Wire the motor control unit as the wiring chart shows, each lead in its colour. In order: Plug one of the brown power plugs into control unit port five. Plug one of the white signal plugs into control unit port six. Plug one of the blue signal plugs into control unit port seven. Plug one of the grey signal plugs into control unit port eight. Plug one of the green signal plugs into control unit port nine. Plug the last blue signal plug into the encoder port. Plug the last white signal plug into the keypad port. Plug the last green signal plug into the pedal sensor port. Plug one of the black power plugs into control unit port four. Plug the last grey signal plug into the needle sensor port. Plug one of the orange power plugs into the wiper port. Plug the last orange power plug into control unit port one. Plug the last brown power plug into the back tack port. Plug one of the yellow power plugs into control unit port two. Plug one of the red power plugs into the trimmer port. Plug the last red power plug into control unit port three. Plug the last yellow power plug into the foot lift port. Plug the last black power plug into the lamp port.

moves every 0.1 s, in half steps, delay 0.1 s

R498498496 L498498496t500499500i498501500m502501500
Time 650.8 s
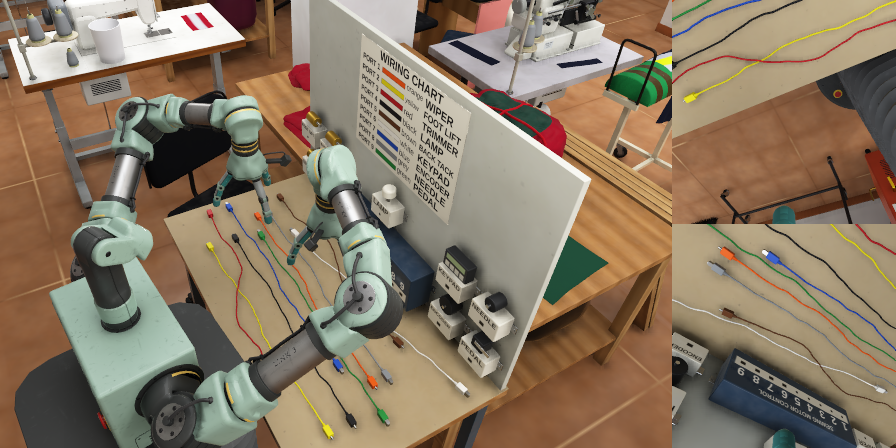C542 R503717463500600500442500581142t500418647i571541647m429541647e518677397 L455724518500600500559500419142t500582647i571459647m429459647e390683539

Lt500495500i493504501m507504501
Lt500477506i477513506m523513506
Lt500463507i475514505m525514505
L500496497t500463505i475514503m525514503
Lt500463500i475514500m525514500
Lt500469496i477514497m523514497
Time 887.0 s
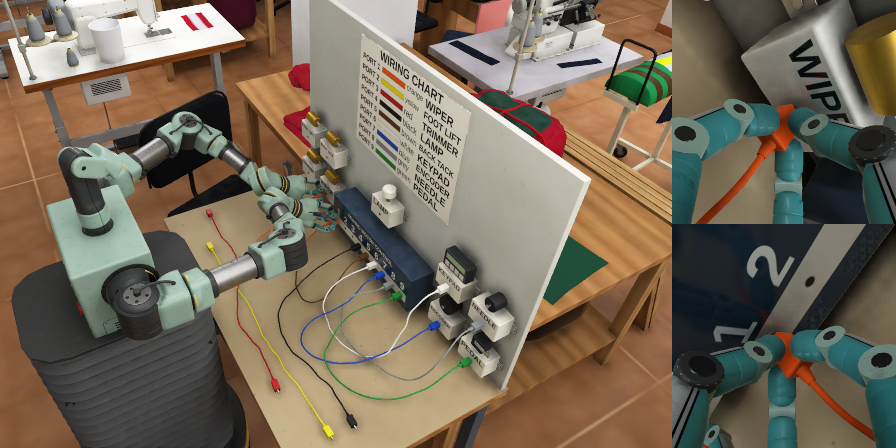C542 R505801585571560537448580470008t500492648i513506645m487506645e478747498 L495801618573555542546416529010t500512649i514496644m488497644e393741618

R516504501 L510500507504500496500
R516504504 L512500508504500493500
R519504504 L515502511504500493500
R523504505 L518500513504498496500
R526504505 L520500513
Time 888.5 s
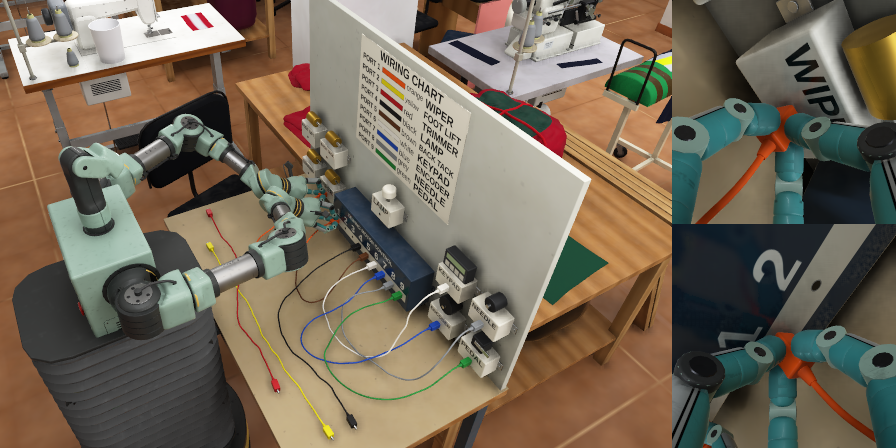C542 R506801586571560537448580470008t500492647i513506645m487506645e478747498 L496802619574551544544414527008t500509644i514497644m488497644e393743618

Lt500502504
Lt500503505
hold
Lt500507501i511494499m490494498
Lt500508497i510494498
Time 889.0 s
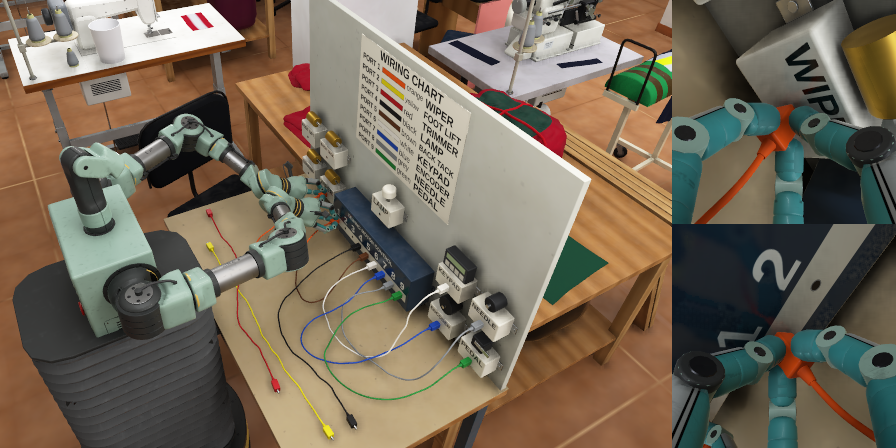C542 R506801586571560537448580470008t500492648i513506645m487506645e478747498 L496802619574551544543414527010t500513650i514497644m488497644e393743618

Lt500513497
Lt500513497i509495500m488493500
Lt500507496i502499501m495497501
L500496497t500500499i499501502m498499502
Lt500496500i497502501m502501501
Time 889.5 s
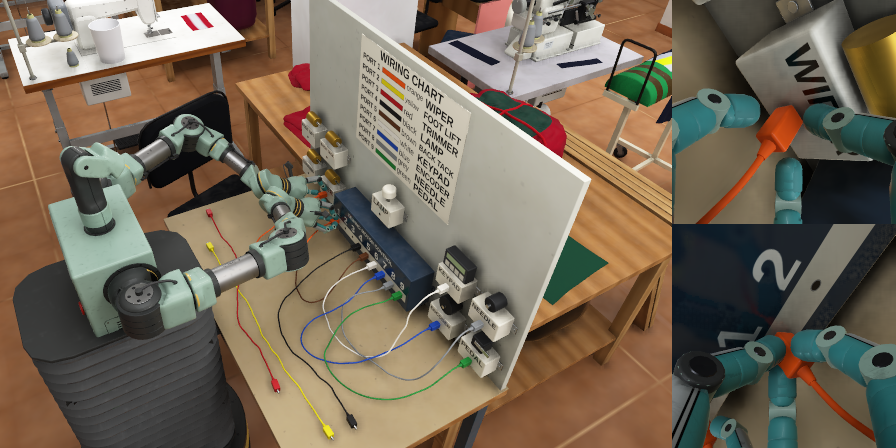C542 R506801586571560537448580470008t500492648i513506645m487506645e478747498 L496802619574551544543414527035t500522643i525490644m475489643e393743618

Lt500497501
Lt500499500i498500501m502501501
Li498498502m502499502
Li498498502m503499503
Li498498501
Li498499501m502499501
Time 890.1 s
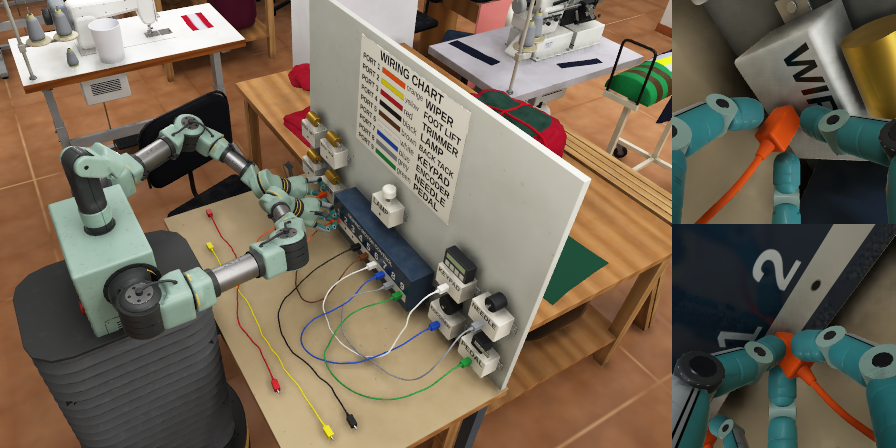C542 R506801586571560537448580470008t500492648i513506645m487506645e478747498 L496802619574551544543414527029t500520644i521490646m478489646e393743618

hold
Rt500493500i495499496m504499496
Rt500488500i510506498m490506498
Rt500485499
Rt500486500i509507498m491507498
Ri507504501m493504501
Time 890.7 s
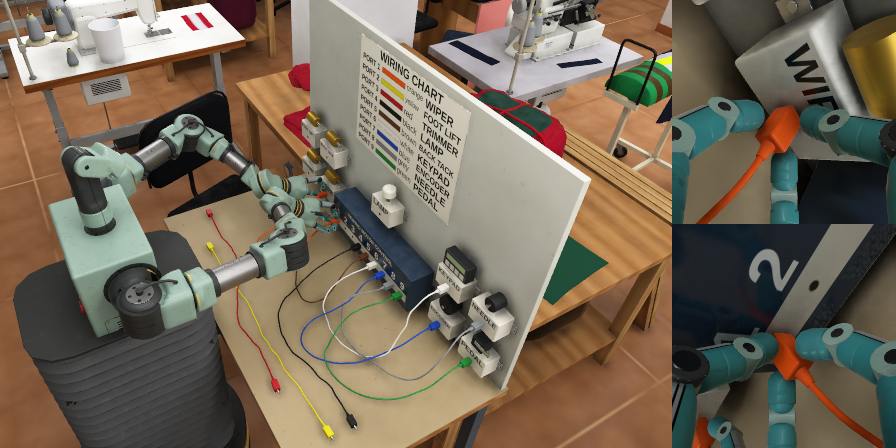C542 R506802586571560537448580470021t500486646i518509643m482509643e478747498 L496802619574551544543414527028t500520644i520489647m480489646e393743618

Rt500493505i501500502m499501502
Rt500498506i499499502m502499502
Rt500498506i497498501m503498501
hold
hold
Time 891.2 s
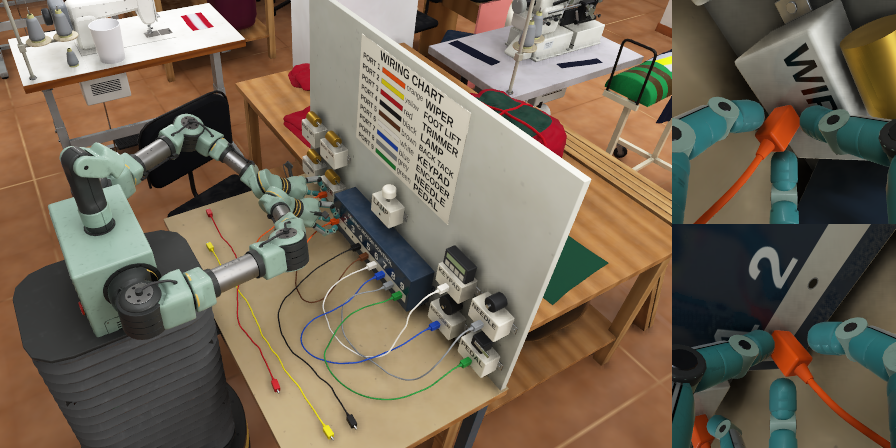C542 R506801586571560537448580470027t500485648i522511645m478512645e478747498 L496801619574551544543414527027t500520644i520489647m480489646e393743618

Rt500494503
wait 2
R487484488 L484488488
R471468479503502500500 L469474480
R466444472511504497500 L458448478499492501500
R473432464522508493500i499500501m501500501 L460424482497482503500
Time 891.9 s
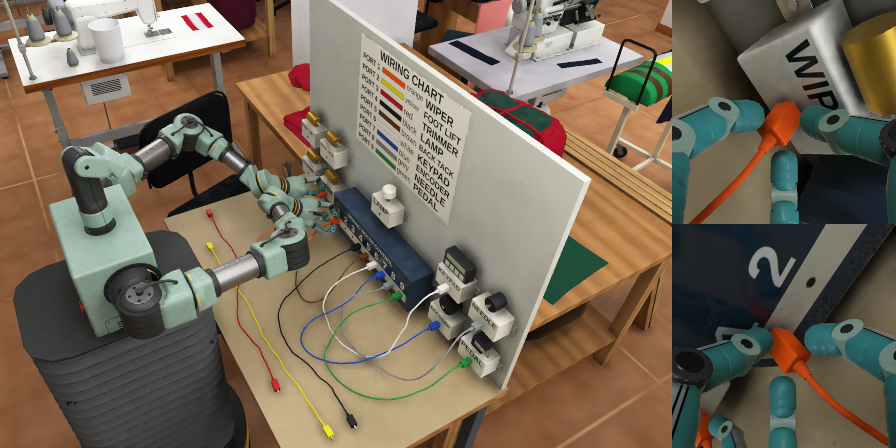C542 R505800585571560537448580470028t500482650i521511645m479511645e478745497 L494801618574551544544414527027t500520644i520489647m480489646e392743619

R492438447529518492500 L476412494496472504500
R507456425531528493500m501500501 L495412509496466504500
R512476399527538498500i499501501m501500501 L509420519495462506500e541440470
R508490379520544502500 L514426524495460506500
R500496367513546504500 L508436521495460506500
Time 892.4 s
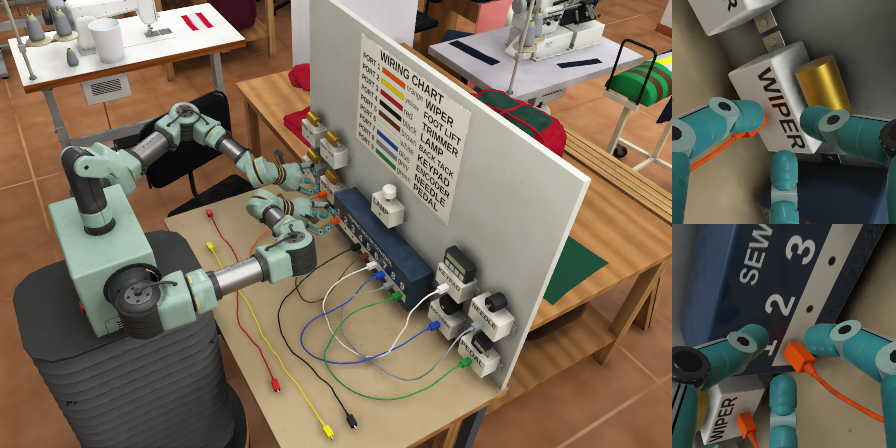C542 R503789571580550535449586495028t500480651i520511646m480511646e485743487 L490784619562555556539416539027t500520644i520489647m480488646e395729616

R495500362510548507500 L499446518494460503500
R492502359507548507500 L491458513496460502500
R490504357506548508500 L485466511496460502500
R490504357505546510500 L478476509497460503500
R490504357503546511500 L472482507497460503500
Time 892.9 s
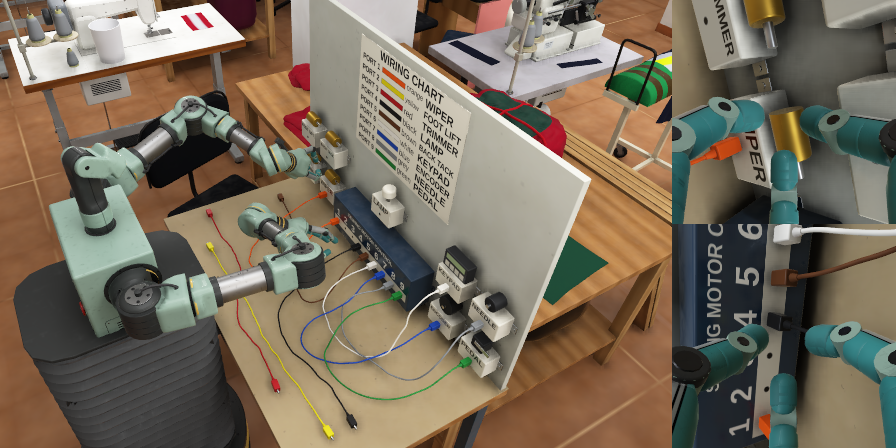C542 R503789545585552514447583517028t500480651i520512646m480511646e488740479 L489775623545558568529419550027t500520644i520489647m480488646e401723611

R490504357503546511500 L466490504497460503500
R487506358502546510500 L463492501496460502500
R487508358500546511500 L460498502496460502500
R487510358500546511500 L458504502497460500500
R490510357498546511500 L459508500499460501500
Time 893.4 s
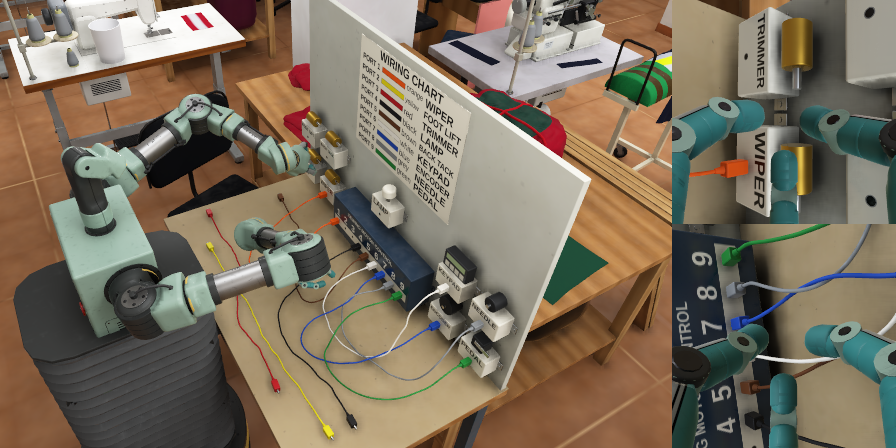C542 R501791512580558487450578538028t500480651i520512646m480511646e490723469 L481773624520561577513421560027t500520644i520489647m480488646e407718605

R489512356498544511500e510476433 L460514499499460501500
R490512357496542510500e511486426 L463518496499460501500
R490514357496540510500e512496416 L465526497497458500500
R489516359493538510500e509500413 L469532496497458500500
R487518360492538512500e509506405 L473542494496460502500
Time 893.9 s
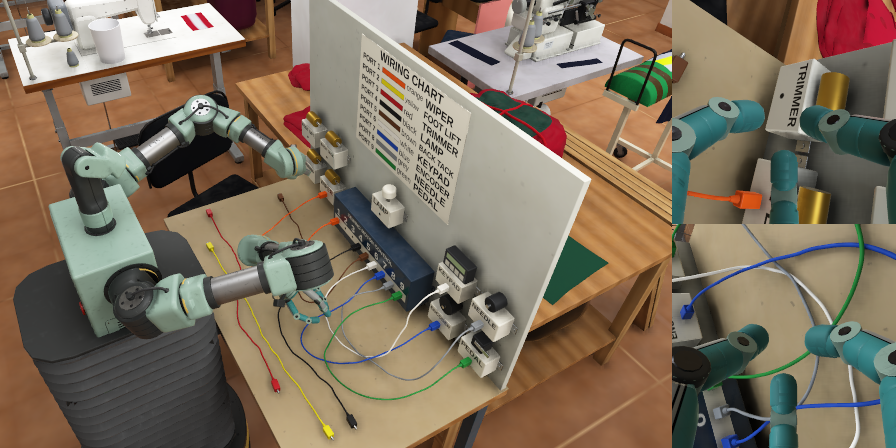C542 R499795482568563464458575551028t500480651i520512646m480511646e492719453 L473777624497562578495422562027t500520644i520489647m480488646e412717599

R489518362489536512500 L480554489497460503500
R489520362488534510500 L484566488499460501500
R489524362486532512500 L492578485499460501500
R489528365486532512500e494530394 L497590486499460501500e551596457
R492532370486530512500 L495596490499464501500e545608460
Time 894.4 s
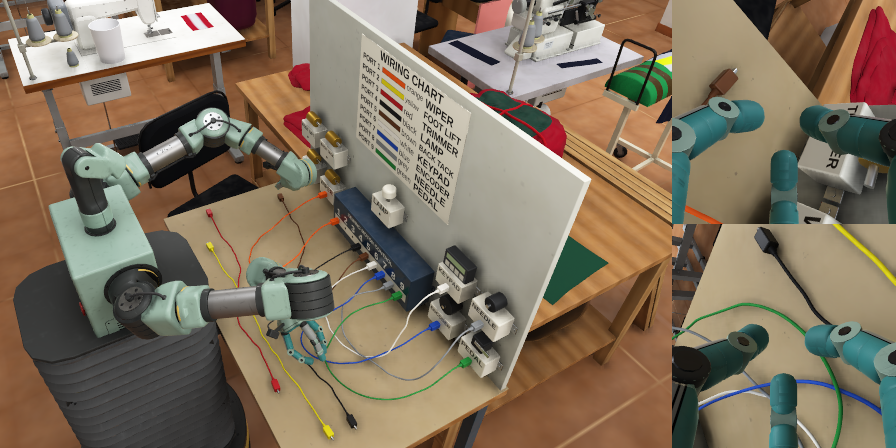C542 R497799455553565445464576555028t500480651i520512646m480511646e492720437 L469789622476563574479422560027t500520644i520489647m480488646e419724593

R495534381488526510500 L493596496499468501500
R501540408 L488580508500480500500
R503540438494510503500 L486560515500490500500
R503530467 L486532515
L492514509
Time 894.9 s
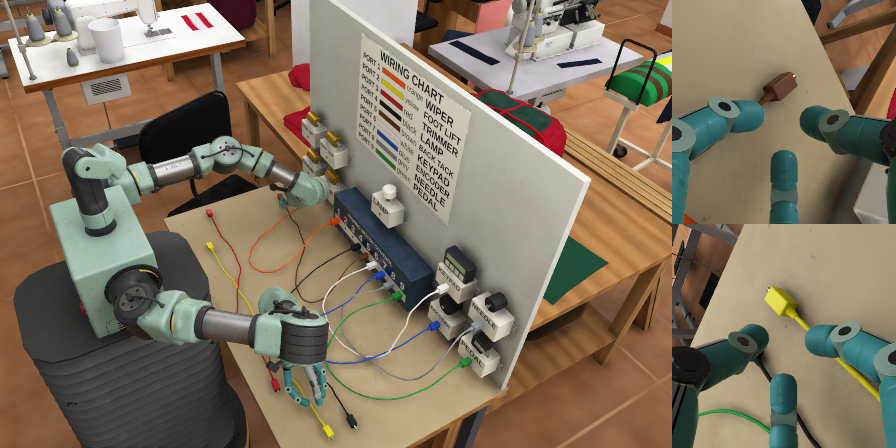C542 R496807432539564433468577555028t500480651i520512646m480511646e489728417 L468807622461563567469422555027t500520644i520489647m480488646e426742587

hold
hold
hold
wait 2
R497496503 L494498500
R496496504 L493496502
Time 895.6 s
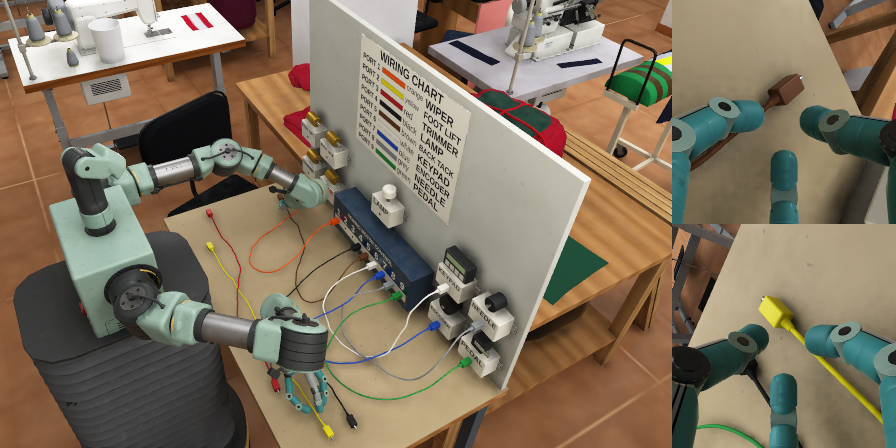C542 R497809430538563432468578554028t500480651i520512646m480511646e489730416 L468809623461563567469422555027t500520644i520489647m480488646e425743588

R496496504
R496496504 L494496503
hold
hold
hold
Lt500496502
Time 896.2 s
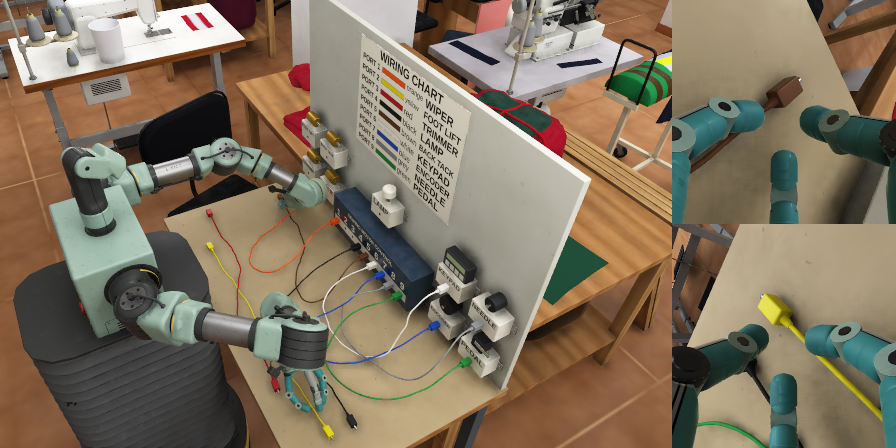C542 R496809431538563432468578554028t500480651i520512646m480511646e490730417 L467809623461563567469422555027t500520644i520489647m480488646e425743588

Lt500495503
Lt500495502
hold
Lt500498500
hold
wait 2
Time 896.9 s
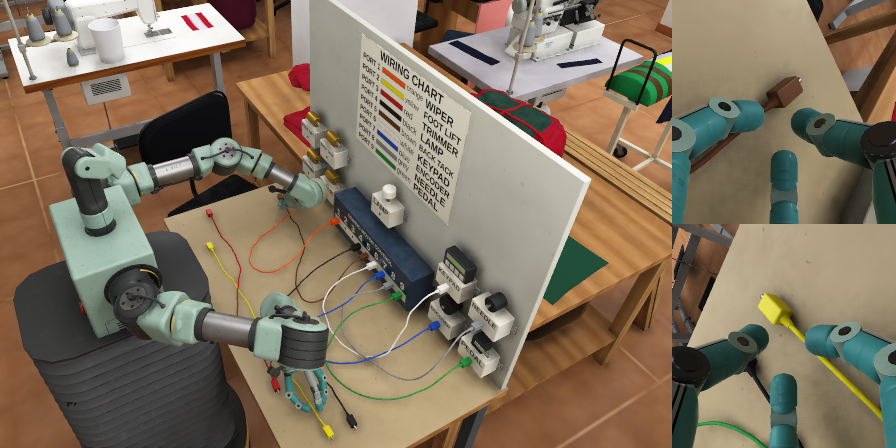C542 R496809431538563433468578554028t500480651i520512646m480511646e490730417 L467809623461563567469422555023t500513646i520489647m480488646e425743588

hold
R507502487501498499500 L490504507500506500500
R514510473501496499500 L484510515500514500500
R522518458501494499500e476546429 L474516525501520499500
R525522452500492497500e470558421 L473520529501520499500
R524520457 L474520534500514500500
R520516464 L479520532500508500500
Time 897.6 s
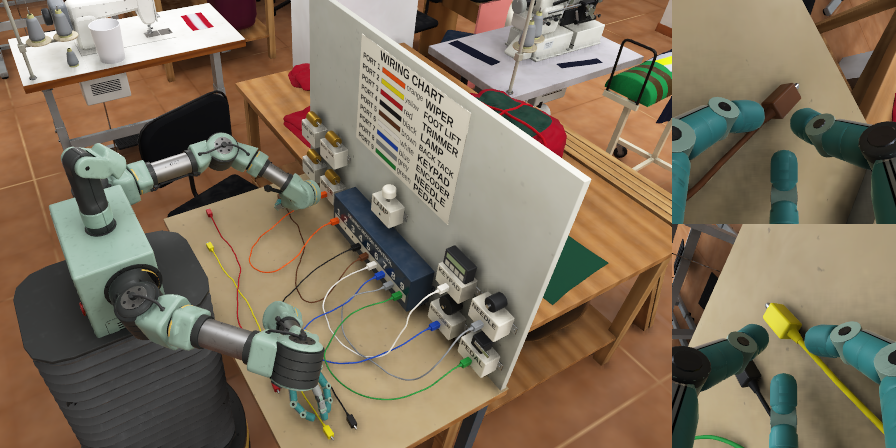C542 R500812425540563434467577554028t500480651i520512646m480511646e486735407 L464812627468563571473422557023t500513646i520489647m480488646e421742594

R515512475 L484516529
R509508481 L487512523
R504504490500500500500
hold
hold
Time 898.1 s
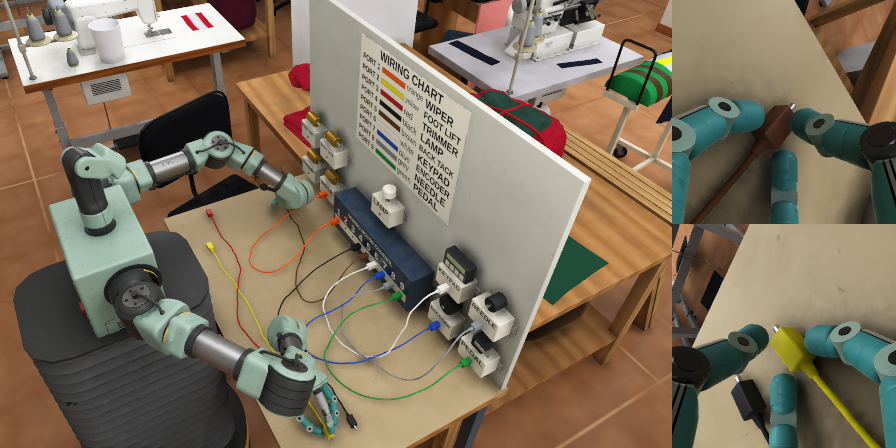C542 R504815420542563434467578553028t500480651i520512646m480511646e483741399 L462815632470563572475422558023t500513646i520489647m480488646e417744598

L497498500
R497496500
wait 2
Li491505500m508505500
Li480511489m519511491
Li479512488m521512488
Li479511486m520511486
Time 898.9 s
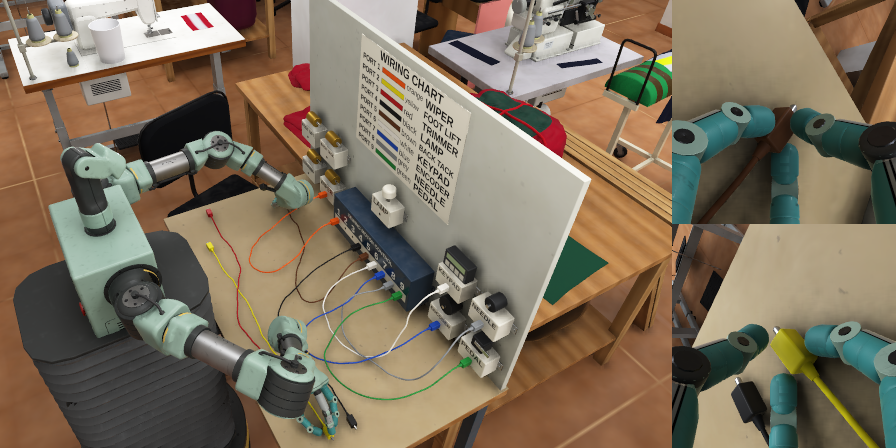C542 R504815419542563434467578553028t500480651i520512646m480511646e482741399 L462816633470563572475422558012t500513646i513495645m486494645e417744598

Li478506486m522507486
Li476503486m524503486
Lm525501486
Lt500498500
Lt500497500
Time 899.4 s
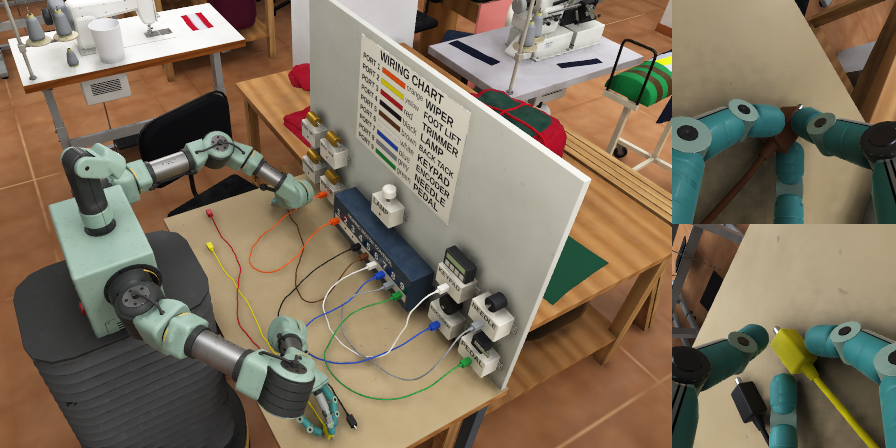C542 R504815419542563434467578553028t500480651i520512646m480511646e482741399 L462816633470563572475422558011t500514647i513499643m487496643e417744598

hold
hold
hold
Rt500502498i492495500m509495500
Rt500505497i481489491m520489490
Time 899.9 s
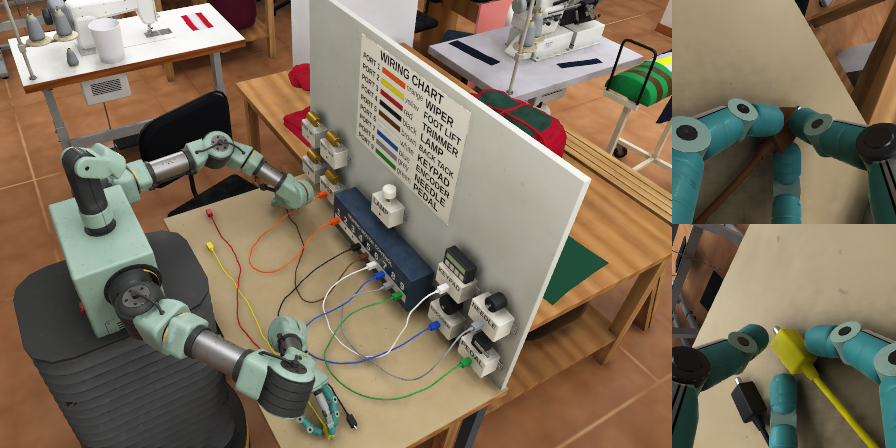C542 R504815419542563434467578553028t500480651i520512646m480511646e482741399 L462816633470563572475422558010t500513647i513498643m488495643e417744598

Rt500505496i479488488m521488488
Ri480489487m520489487
Rt500502499i478493486m522493486
Rt500503499i476496486m524498486
Rt500506498i475498486m524499486
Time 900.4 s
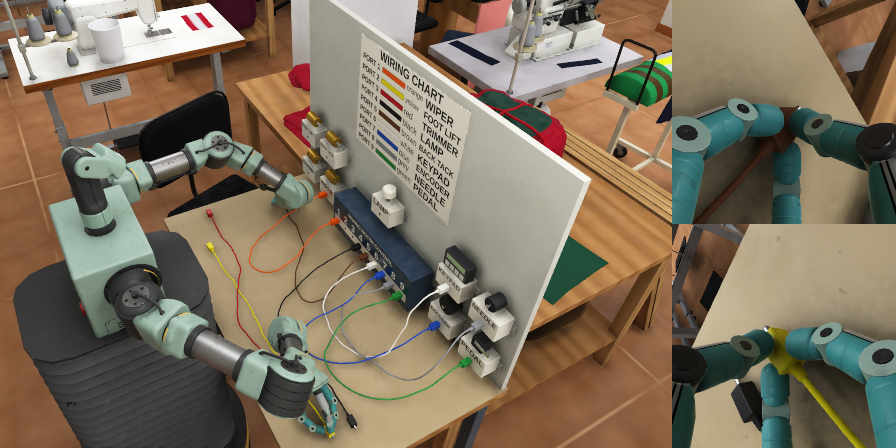C542 R504815419542563434467578553012t500484648i514502643m488501643e482741399 L462816633470563572475422558010t500513647i513498643m488495643e417744598

Rt500507497
Rt500508496
hold
hold
R492474509 L500482494
R489452520500498500500 L502462489
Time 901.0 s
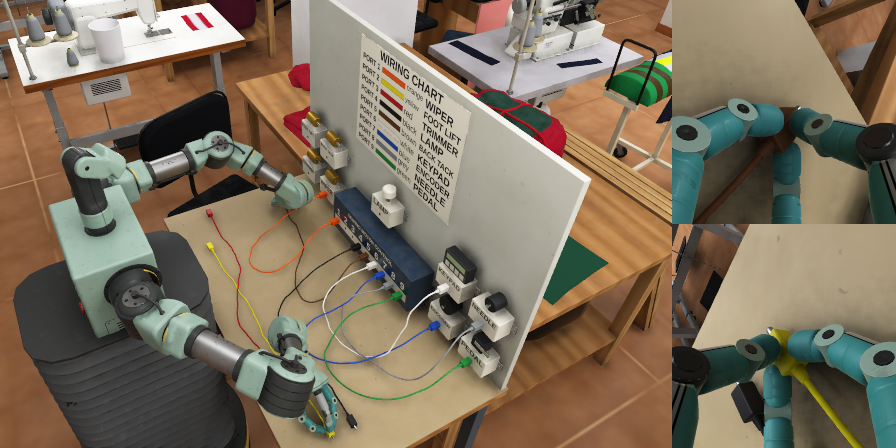C542 R504815419542563434467578553009t500489645i513504644m487502643e482740399 L462815633470563572475422558010t500513647i513498643m488495643e417744598

R494428551503490497500 L504434484500506500500
R502420578507480495500 L504416487499512499500
R512422601510470493500 L501404493499518499500
R519428612512464492500 L500400503497524497500
R523434617512462492500 L498402509497530500500
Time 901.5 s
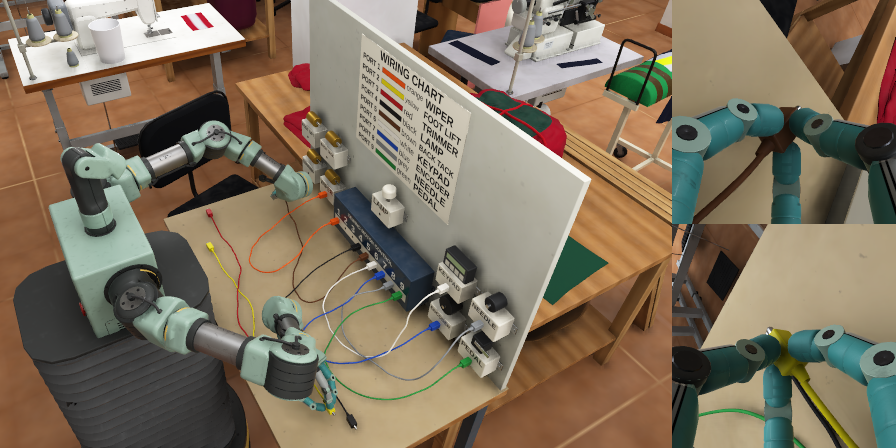C542 R504802433551564443462576552009t500489645i513504644m487502643e486730407 L463801630476563573479423560010t500513647i513498643m488495643e414731601

R524440618512460492500e517486546 L499404513496532499500
R522444621512460492500e517494549 L500412508499534499500
R519450624511460491500 L504420504499534499500
R513458627508460491500 L507432495499534499500
R509464628505460491500 L510440493499534499500
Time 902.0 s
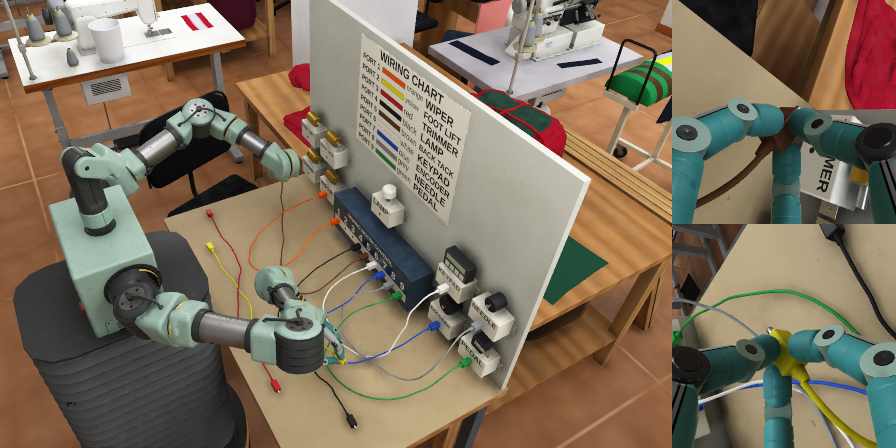C542 R510791456566565463453574548009t500489645i513504644m487502643e489727415 L464784632492565576492424564010t500513647i513498643m488495643e405722607

R504470631505460491500 L512450487500534497500
R500474633502460491500 L515456484501534499500
R497480633502462491500e517520584 L516462477501534499500
R494482633500464492500e515524590 L519468474501534499500
R490488632500464492500 L520474469501534499500
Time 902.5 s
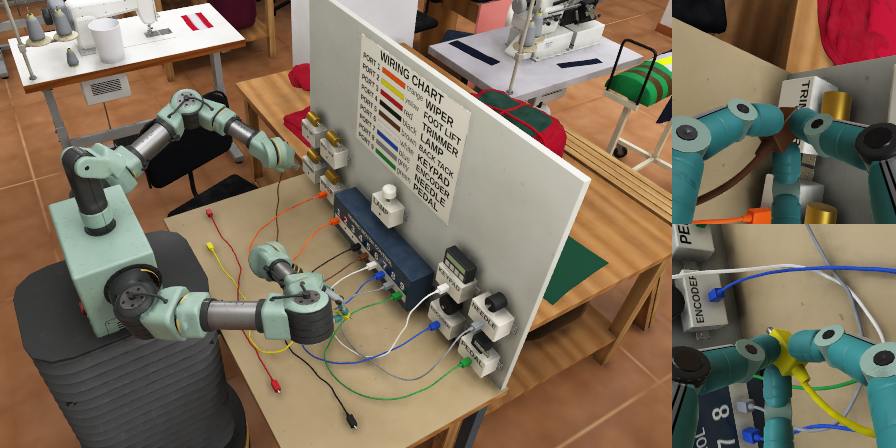C542 R512785484577562485446576535009t500489645i513504644m487502643e493726432 L468774629511565575507424564010t500513647i513498643m488495643e398718611

R487488632497464492500 L521476471501534499500
R484492632495464490500 L521480471501534499500
R483494634495464490500 L520480472503534497500
R483496634495466490500 L520482472503536497500
R481500632495466490500e492554585 L520482475500536497500
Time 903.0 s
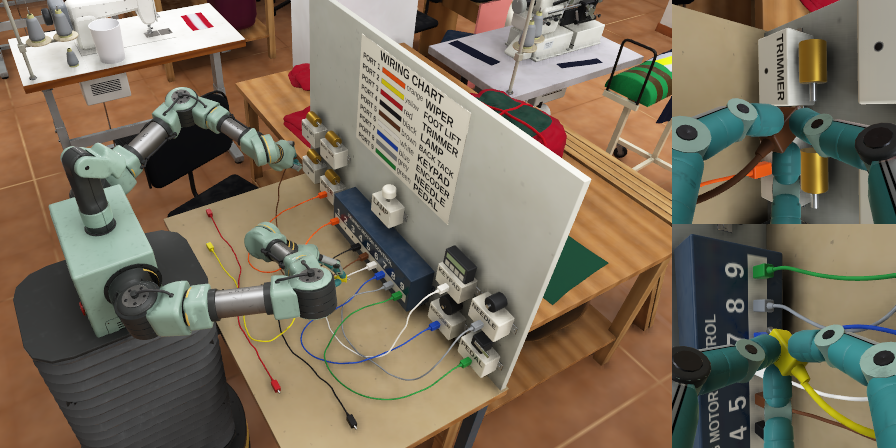C542 R509784516582556506444581517009t500489645i513504644m487502643e494733455 L474769623532564570523423559010t500513647i513498643m488495643e393719615

R480500631493466490500 L522484477500536497500
R480502631493464490500 L520484478500534497500
R480502631493464490500 L519486479500534497500
R480506631491464492500 L519486482500534497500
R480510631490464493500 L519488485500534497500
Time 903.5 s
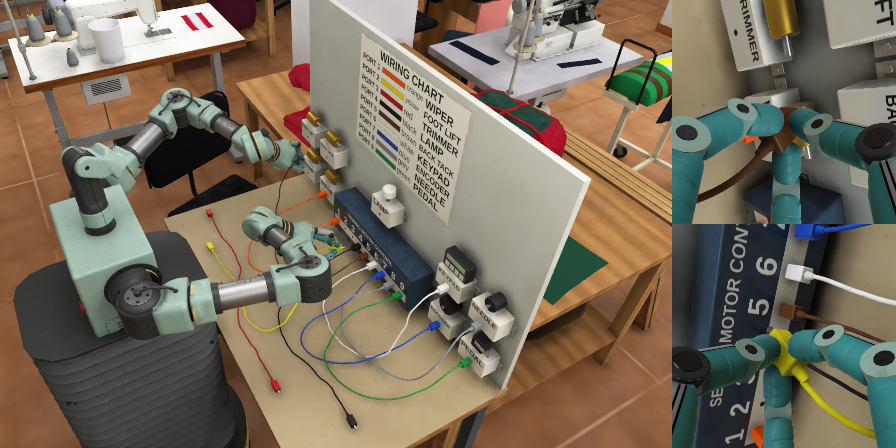C542 R506784544582552523447585499009t500489645i513504644m487502643e490741473 L479767618550563560536422552010t500513647i513498643m488495643e388722618

R480516628487462493500 L521488484500534497500
R482532611483464498500 L522488485500534497500
R485548590477466501500 L526490486500534497500
R497564560475472504500 L529490492500532497500
R508570535475480507500 L534490496500528497500
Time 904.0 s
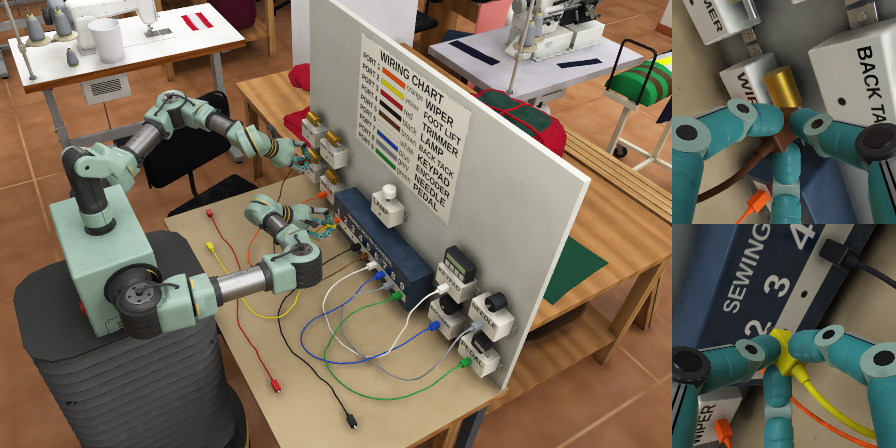C542 R502791569576554536452584475009t500489645i513504644m487502643e485746486 L484765615564562546547422542010t500513647i513498643m488495643e384725621

R521564519 L533492503499518499500
R526546513492494503500 L531496507
R520526508 L520496508
hold
L501496499
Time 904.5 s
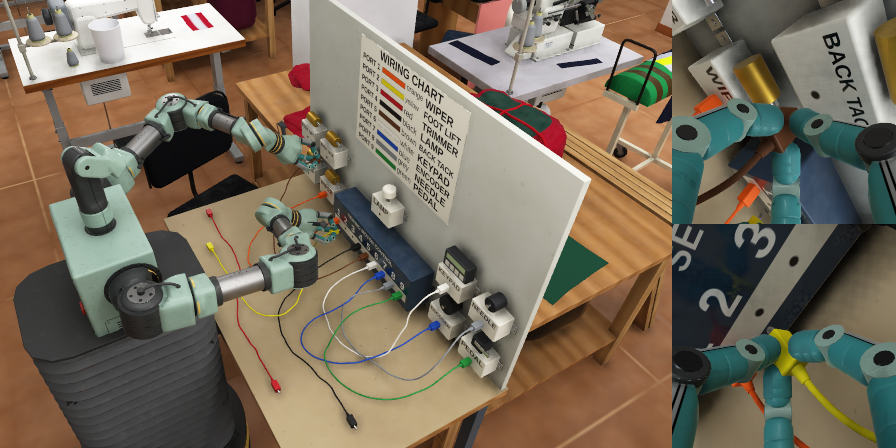C542 R506802574572559536452580464009t500489645i513504644m487502643e484750488 L491765616568562538550422537010t500513647i513498643m488495643e385727621

hold
hold
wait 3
R500498494 L500496494
R501498493 L501496493
hold
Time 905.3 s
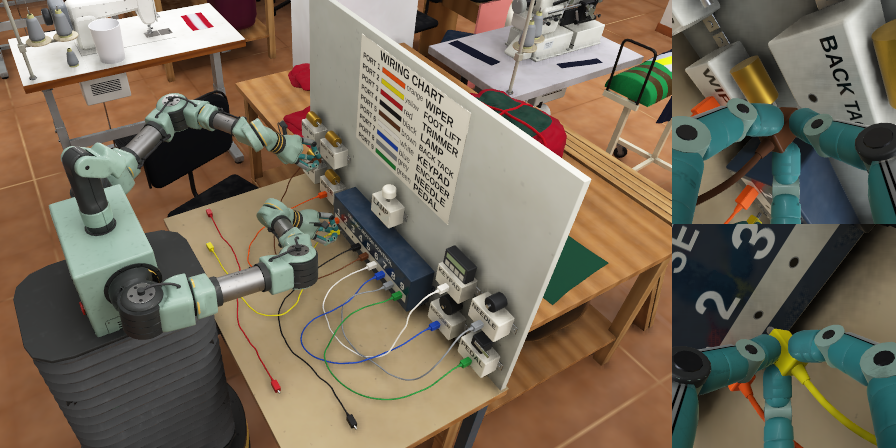C542 R506802574572559536452580464009t500489645i513504644m487502643e484750487 L491765617568562538550422537010t500513647i513498643m488495643e385727621

hold
hold
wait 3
R504492501 L504494501500498500500
R509490505501500499500 L510492504500496500500
R512490508 L513492504
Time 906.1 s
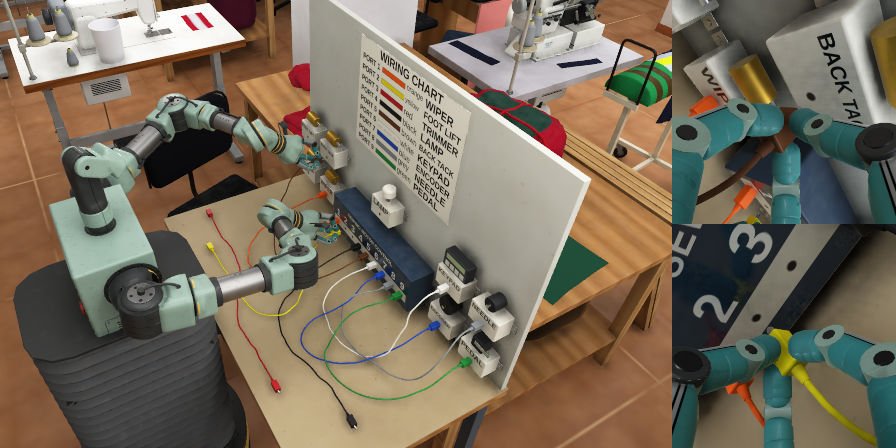C542 R507802574572559536452580464009t500489645i513504644m487502643e484750487 L492764617568562539550422538010t500513647i513498643m488495643e386727620

R510494507 L513494504
R510496504 L510496504
R509496502 L509498502
R509496502 L509496502
R510496504 L511498502t500501499
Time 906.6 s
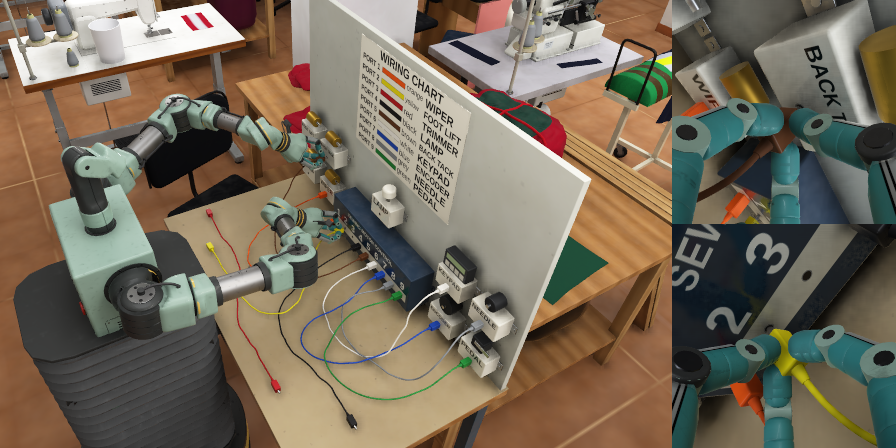C542 R509801576572559536453580464009t500489645i513505644m487503643e484750488 L494764618568562540549422538010t500512647i513499643m488494643e388727619

Lt500502499
Lt500503499
Lt500503499
Lt500501500
Lt500499501
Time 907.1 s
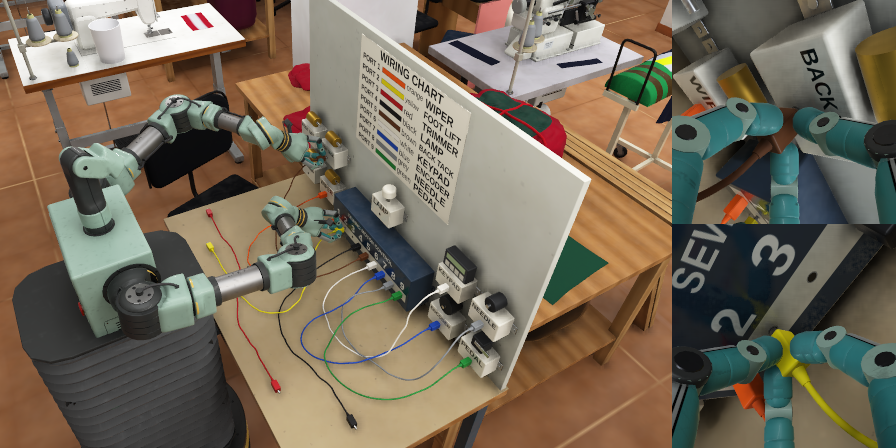C542 R510801576572559536452580464009t500490645i513506644m487503643e483750488 L495764618568562540549422538012t500515646i514498643m489494643e389727619

hold
Lt500495501
hold
Lt500496500
Lt500494498
Lt500492497
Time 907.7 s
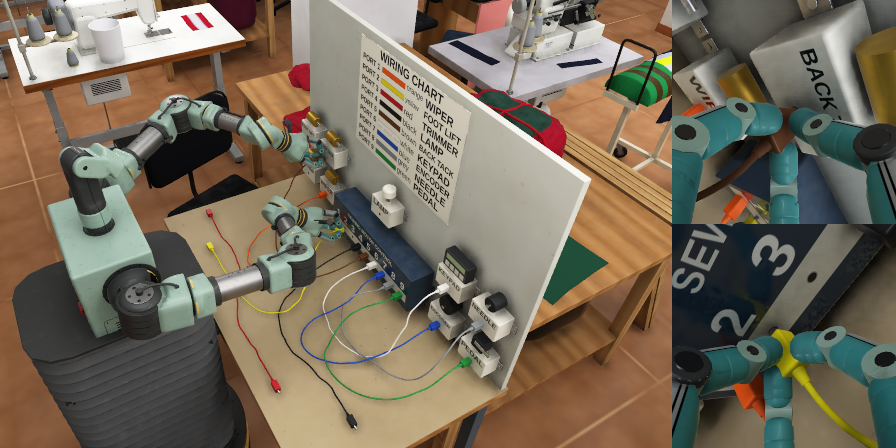C542 R510801576572559536452580464009t500490645i513506644m487503643e483750488 L495764618568562540549422538010t500512648i514498644m489493643e389727619

Lt500491496
hold
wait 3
Rt500500503
Rt500500505
Rt500500505
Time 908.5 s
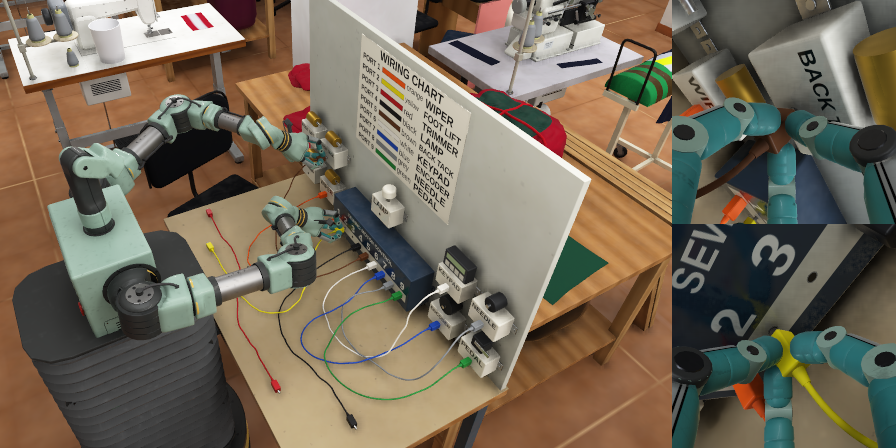C542 R510801576572559536452580464009t500490646i513506644m487503643e483750488 L495764618568562540549422538009t500510647i514497644m489492643e389727619

hold
Rt500502500 L504500498500500500500
Rt500503496
hold
hold
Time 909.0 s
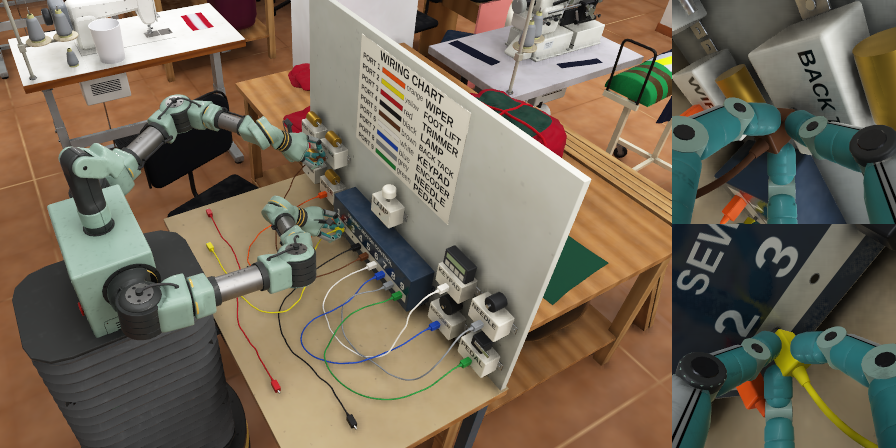C542 R510801576572559536453581464010t500489649i513506644m487503643e483750488 L495763618568562540549422538009t500510647i514497644m489492643e389727619

Rt500502497
Rt500503496
Rt500505495
Rt500505496
Rt500505498
Rt500504501
R506500497501500499500 L506502497
R508500494501500496500t500498502 L505502494501500499500
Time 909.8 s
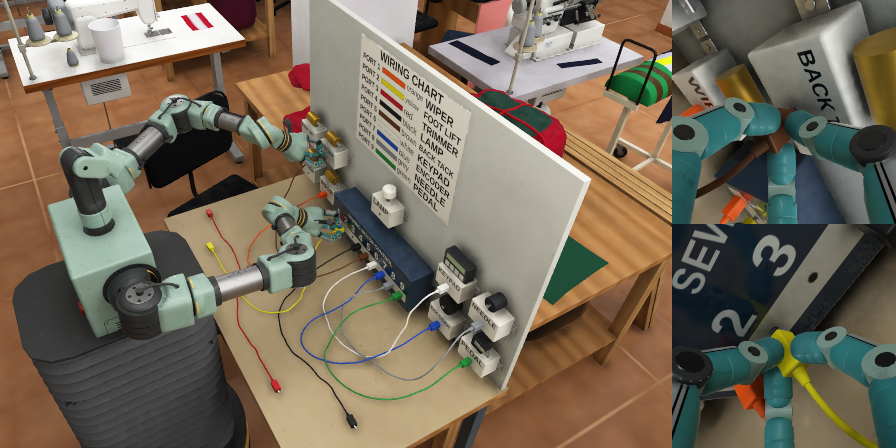C542 R510801576572559536452580464008t500491645i513506644m487503643e483750488 L495763618568562540549422538009t500510647i514497644m489492643e389727619

R511502494503500494500t500497502 L507502493503500497500
R517504497t500495503 L508502494
Rt500495503 L511502497
R517502499t500497502 L516504501
R515500498t500501499 L517504502
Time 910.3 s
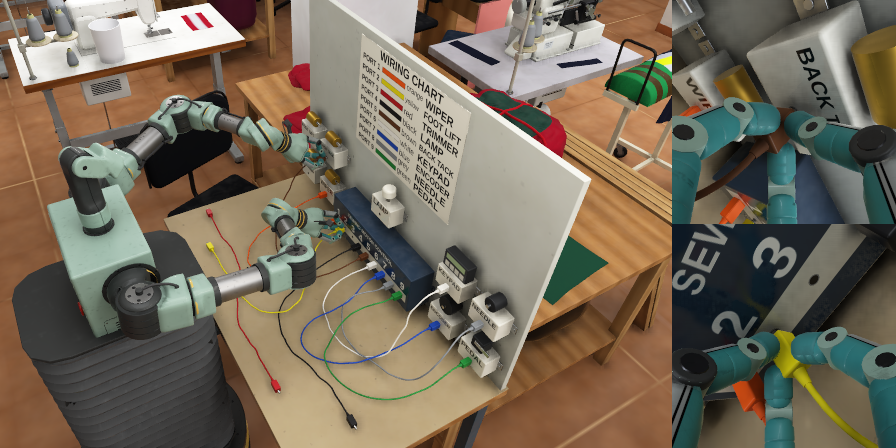C542 R510801576573557537454582465011t500487648i512507644m487503643e484751488 L495763618568561541548421538009t500509647i515497644m490492643e390727619

hold
hold
hold
L508504494500502497500
L507504490501502496500
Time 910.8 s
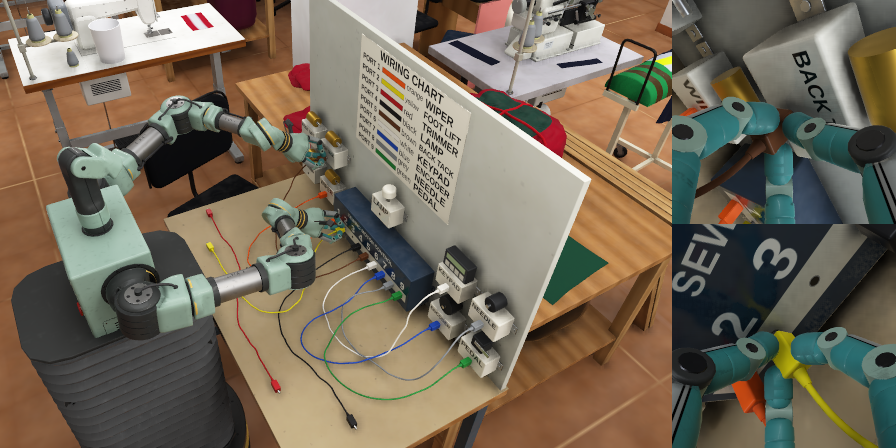C542 R510801576573557538454582465011t500488648i512507644m487504643e484751488 L496763619568561541548421537009t500508646i515497644m490490643e390728618

hold
L510504493
hold
L513502495
hold
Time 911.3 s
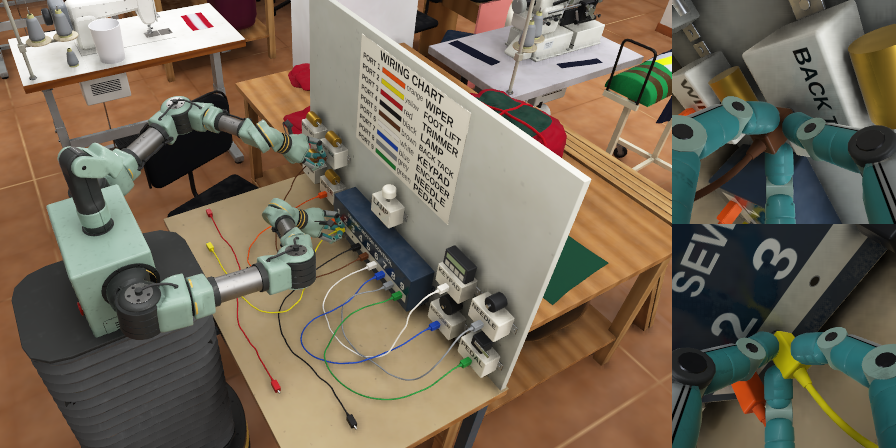C542 R510801576573557538454582465011t500488648i512507643m487504643e484751488 L496764618569559542546419537009t500508646i515497644m490491643e390728619

hold
L513504495
hold
hold
R515500498 L515502495
R518500498500502500500 L517502497500502497500
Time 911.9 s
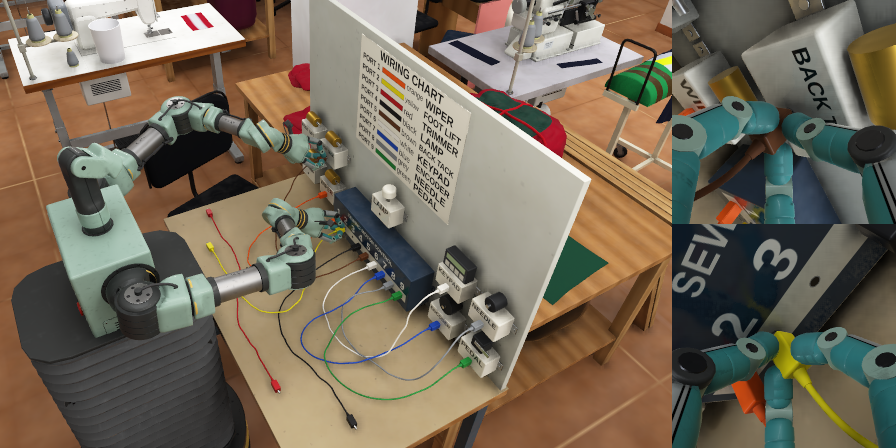C542 R510801576573557538454582465011t500488648i512507643m487504643e484751488 L496764618569559542547419537009t500507646i516497644m490490643e390728618

R521500498 L521504498
R525500499 L526506502
R528500502 L527506503
R530500503 L526506505
R528500502 L521506501t500504502
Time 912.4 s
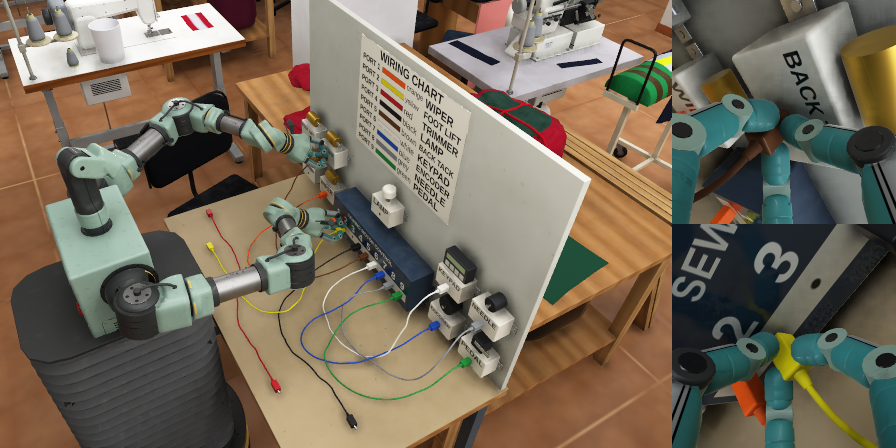C542 R512801577573557538454581465010t500488647i512507643m486504643e484751488 L498763619570558542546419537008t500506645i517498644m492489642e392729618

Rt500502499 L517506499t500508503
R515502498t500504498 L511506500t500512504
R508502497t500505497 L504506498t500515505
R503502497t500506497 L501504499t500517506
R500500497t500506497 L500500497t500518508
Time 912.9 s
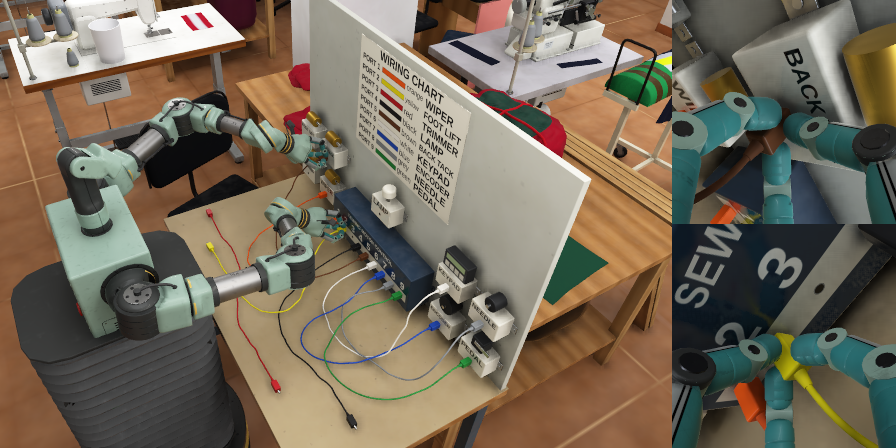C542 R512801577573557538454581465010t500490646i512507643m486504643e484751488 L498764619570558542546419537009t500509645i517500644m492491641e392729618

Rt500506498
R501500499 L503498497500500500500
hold
Lt500499499
Lt500498498
Lt500497497
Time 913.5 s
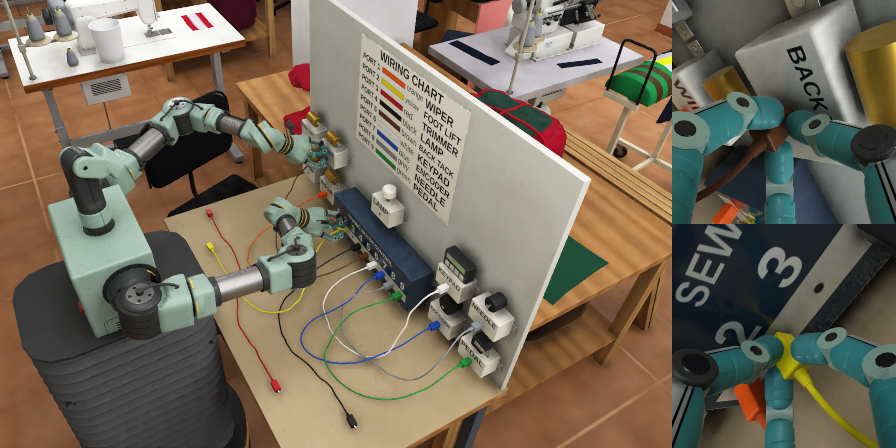C542 R512801577573557537454582465009t500491647i512507643m486504643e483751488 L497764618570558542546419536009t500510646i517501644m492491642e391729619

Lt500506500i511494499m490495498
Lt500511501i510495498
Lt500514503i510495498m490495498
Rt500499500 Lt500517505i511494499m489494498
Lt500517508i503498501m493496500
